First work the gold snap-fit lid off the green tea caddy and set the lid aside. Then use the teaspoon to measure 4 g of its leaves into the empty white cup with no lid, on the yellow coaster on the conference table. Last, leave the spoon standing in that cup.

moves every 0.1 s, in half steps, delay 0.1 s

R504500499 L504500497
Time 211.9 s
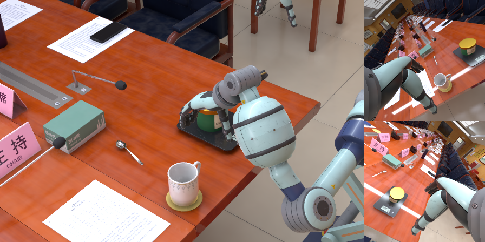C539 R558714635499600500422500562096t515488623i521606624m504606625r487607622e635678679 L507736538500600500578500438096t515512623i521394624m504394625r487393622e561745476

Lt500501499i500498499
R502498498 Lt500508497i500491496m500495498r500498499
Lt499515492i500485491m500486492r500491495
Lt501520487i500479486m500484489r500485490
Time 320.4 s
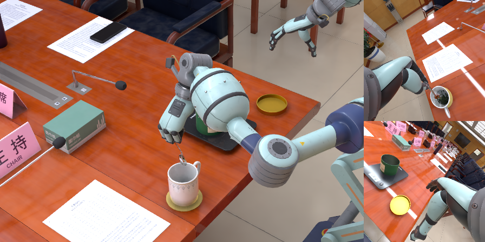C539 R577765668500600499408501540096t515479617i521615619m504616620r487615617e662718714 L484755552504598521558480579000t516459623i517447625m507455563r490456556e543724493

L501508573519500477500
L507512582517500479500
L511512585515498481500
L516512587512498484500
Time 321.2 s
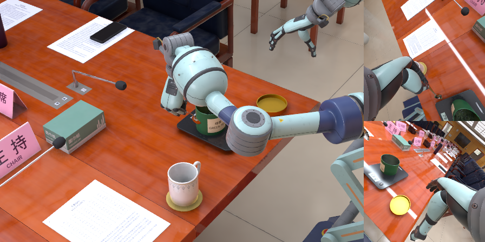C539 R577765668500600499408501540096t515479617i521615619m504616620r487615617e662719714 L489759592530585543546448572000t516459623i517447625m507455563r490456556e532721516

L534506600500498500500
L532518590498496502500
L530538574497498505500
L526556549495500507500
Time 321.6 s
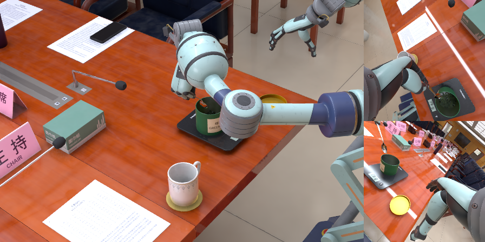C539 R577765668500600499408501540096t515479617i521615619m504616620r487615617e662719714 L496762613528586543544449574000t516459623i517447625m507455563r490456556e529721532

L520566523493500507500e495522545
L516562512495498505500e497522533
L513552508e498524527
L511542506502500500500e498524525
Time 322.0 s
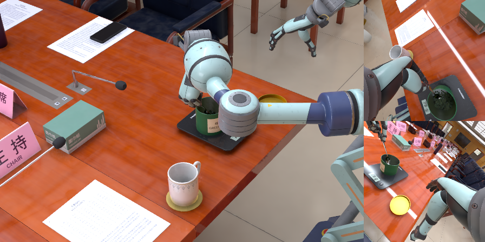C539 R577765668500600499408501540096t515479617i521615619m504616620r487615617e662718714 L499776618525589539546454576000t516459623i517447625m507455563r490456556e528725539

L511534506506500497500e499524518
L511524506509500493500e499522516
L511522504511500490500e498522514
L509514507511500492500e500516512
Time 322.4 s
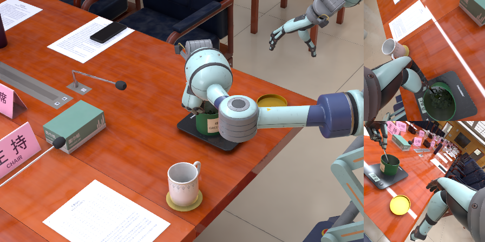C539 R577765668500600499408501540096t515479617i521615619m504616620r487615617e662718714 L502784620528586543544449574000t516459623i517447625m507455563r490456556e528730538

L511510508509500493500
L514506510505500495500
L516504512503500495500
L511500508504500497500
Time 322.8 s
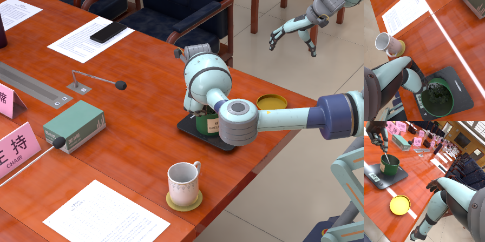C539 R577765668500600499408501540096t515479617i521615619m504616620r487615617e662718714 L504786623532582547541443571000t516459623i517447625m507455563r490456556e528732538

L507500503
L511490506495500505500
L519476517482502515500
L526468524475500522500
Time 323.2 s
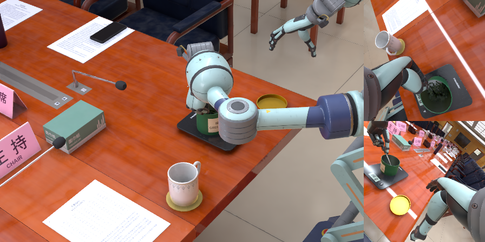C539 R577765668500600499408501540096t515479617i521615619m504616620r487615617e662718714 L506785625530584545543445572000t516459623i517447625m507455563r490456556e528732539

L531466530473500524500
L531470530473500524500
L533474531473500524500e517458593
L533476529475500524500e522448592
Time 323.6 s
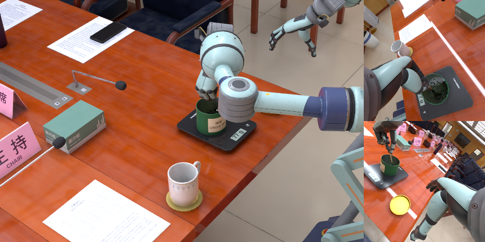C539 R577765668500600499408501540096t515479617i521615619m504616620r487615617e662718714 L511779631514595527551470581000t516459623i517447625m507455563r490456556e528726553

L529474528477500522500e526458589
L521478517484500515500e523470567
L509478507e516476536
L504482497
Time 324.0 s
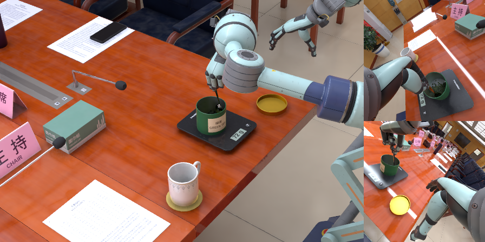C539 R577765668500600499408501540096t515479617i521615619m504616620r487615617e662718714 L515775635500599513554489583000t516459623i517447625m507455563r490456556e533714567

hold
hold
hold
hold
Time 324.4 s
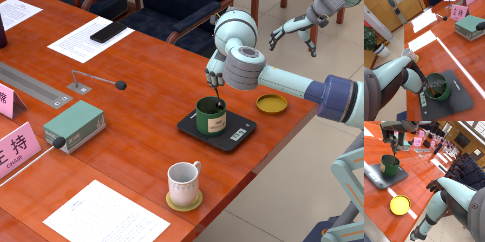C539 R577765668500600499408501540096t515479617i521615619m504616620r487615617e662718714 L515773635500599513554489583000t516459623i517447625m507455563r490456556e533712567

L492498485509500491500e497502492
L480498475520500483500e491498467
L475500468525500478500e486508452
L474508466527500476500e485522446
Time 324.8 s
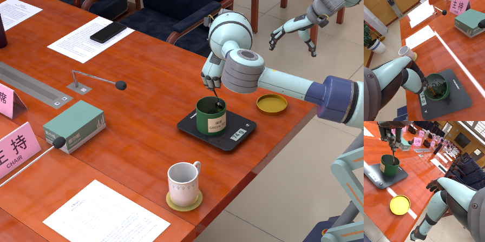C539 R577765668500600499408501540096t515479617i521615619m504616620r487615617e662718714 L512773633509597522552477582000t516459623i517447625m507455563r490456556e532711561

L475512468527500476500e486534450
L477514469527500476500e489538453
L477516469529500475500e489546457
L477518471529500475500e492550463
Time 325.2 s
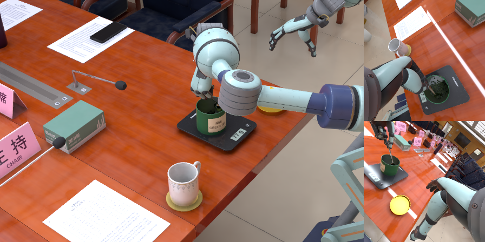C539 R577765668500600499408501540096t515479617i521615619m504616620r487615617e662719714 L507776627527587541545451575000t516459623i517447625m507455563r490456556e529715546

L479522471527500476500
L482524473527500476500
L482526476529500475500
L484528478529500475500
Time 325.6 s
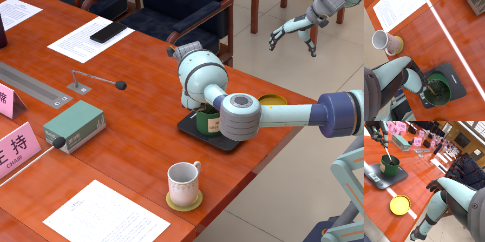C539 R577765668500600499408501540096t515479617i521615619m504616620r487615617e662719714 L503780622542570558534429562000t516459623i517447625m507455563r490456556e528724534

L487530480527500476500
L489532481527500476500
L487526482527500478500
L485516480527500478500
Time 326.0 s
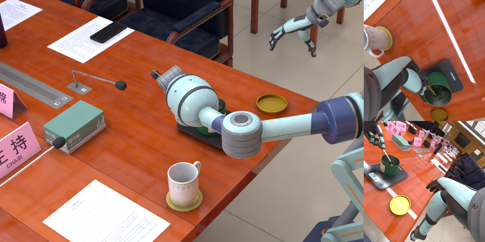C539 R577765668500600499408501540096t515479617i521615619m504616620r487615617e662718714 L500787618553548570518413546000t516459623i517447625m507455563r490456556e529733527

L484508478525500478500
L482504476523498480500
L482496478520498483500
L485488480516500485500
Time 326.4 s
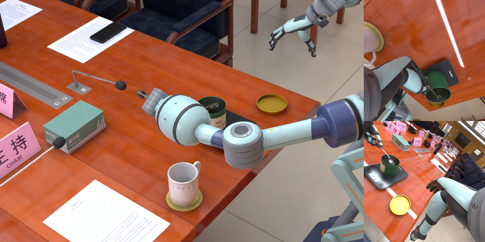C539 R577765668500600499408501540096t515479617i521615619m504616620r487615617e662718714 L495788614559525577503404529000t516459623i517447625m507455563r490456556e530740525

L485480482512500488500
L487476484511500492500
L494484489
L501494494502500498500
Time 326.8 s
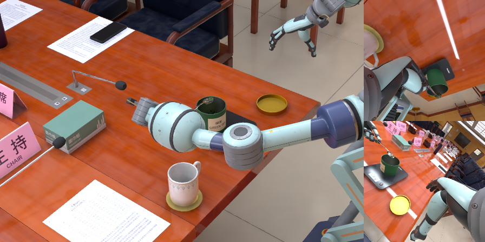C539 R577765668500600499408501540096t515479617i521615619m504616620r487615617e662718714 L492784611560514579496402521000t516459623i517447625m507455563r490456556e530741526

hold
hold
hold
hold
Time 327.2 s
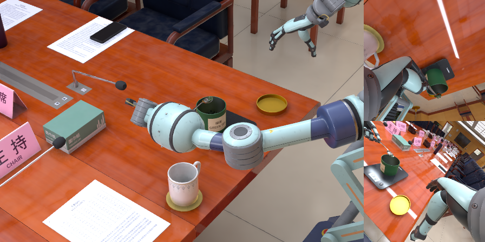C539 R577765668500600499408501540096t515479617i521615619m504616620r487615617e662718714 L491783611560513579495402520000t516459623i517447625m507455563r490456556e530742526

hold
hold
hold
hold
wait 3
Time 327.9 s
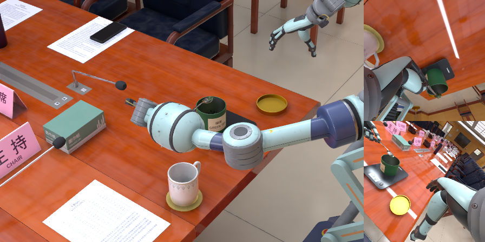C539 R577765668500600499408501540096t515479617i521615619m504616620r487615617e662718714 L491783611560513579495402520000t516459623i517447625m507455563r490456556e530742526

L504486499490500512500e492482528
L506472499477500522500
L508464501471500525500
L511468504470500527500
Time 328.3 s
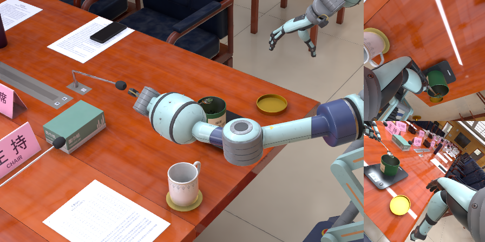C539 R577765668500600499408501540096t515479617i521615619m504616620r487615617e662718714 L491780611558528576505405531000t516459623i517447625m507455563r490456556e530737525

L513470508470500527500
L514470510470500527500
L516472512470500527500
L521474515470500527500
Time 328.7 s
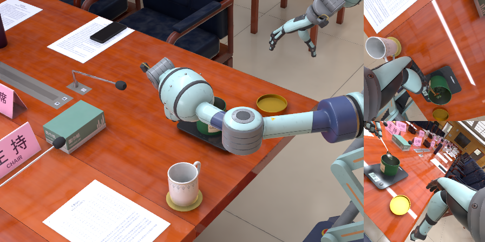C539 R577765668501600499408501540096t515479617i521615619m504616620r487615617e662718714 L493775613549556567524418551000t516459623i517447625m507455563r490456556e529729526

L523482517470500527500e494468554
L523492519470500527500e495470559
L523504519470500527500
L523514521471500525500
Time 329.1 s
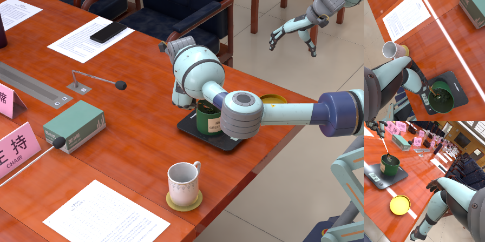C539 R577765668500600499408501540096t515479617i521615619m504616620r487615617e662718714 L497773616535579551539438568000t516459623i517447625m507455563r490456556e529721531

L521524519479500520500
L519532515488500512500
L516532510498502502500
L513530506505500495500
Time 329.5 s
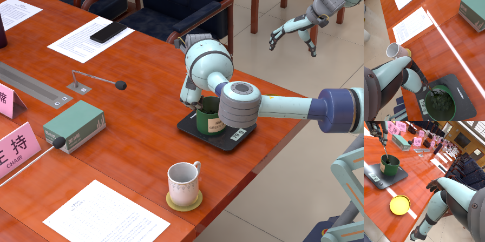C539 R577765668500600499408501540096t515479617i521615619m504616620r487615617e662719714 L500780620524589539546454576000t516459623i517447625m507455563r490456556e528719539

L511526504511500490500
L509520507512500488500
L511512506511500490500
L511508508507500495500
